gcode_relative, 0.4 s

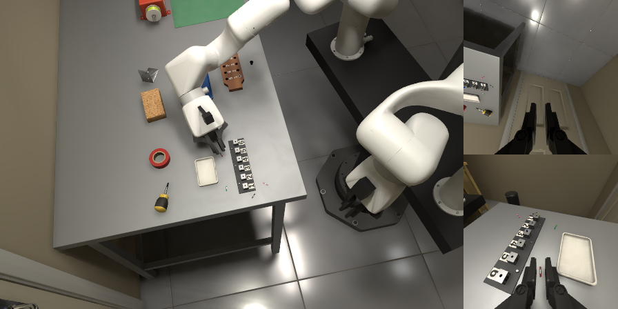R 680 -57 35, -11 86 -50, 99 13 0, 13. L 460 303 184, 42 7 -91, -18 98 0, 13. Camera 759 497 1042, -10 -45 -89, -93 36 -8

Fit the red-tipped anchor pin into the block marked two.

T1 G91 G1 X0.3 Y0.0 Z-4.2 A0.0 B0.0 C0.5 S13.0
